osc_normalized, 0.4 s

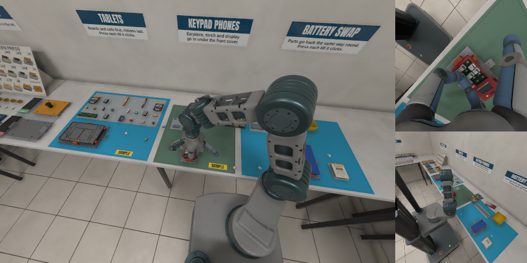R 354 228 52, 1 0 -100, 100 -5 1, 0, tips 0 -8 155, 115 0 146, 0 8 156, -113 0 146. Base. Camera 13 171 692, 59 6 -81, 11 -99 0

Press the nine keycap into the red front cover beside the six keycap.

[0.000, 0.000, 0.009, 0.000, 0.000, 0.000, 0.88, 0.000, -0.018, 0.007, 0.027, 0.000, -0.020, 0.000, 0.015, 0.004, -0.024, 0.000, -0.024, 0.000, 0.000, 0.000]
